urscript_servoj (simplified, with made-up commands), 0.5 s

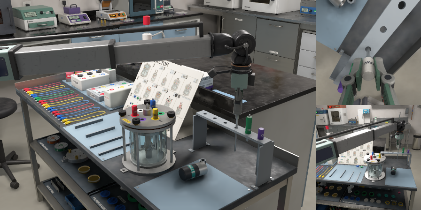R joints 35 94 282 282 0 -94 17, 883 -592 1010, 0 0 -100, 80 60 0, 17. Torso joints 681. Base. Camera -18 -1361 1501, 55 75 -38, 80 -60 -2
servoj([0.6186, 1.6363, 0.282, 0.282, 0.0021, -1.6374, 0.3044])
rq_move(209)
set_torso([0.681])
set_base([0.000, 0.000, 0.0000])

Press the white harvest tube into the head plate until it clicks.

servoj([0.6174, 1.7576, 0.286, 0.286, 0.0022, -1.7596, 0.3060])
rq_move(255)
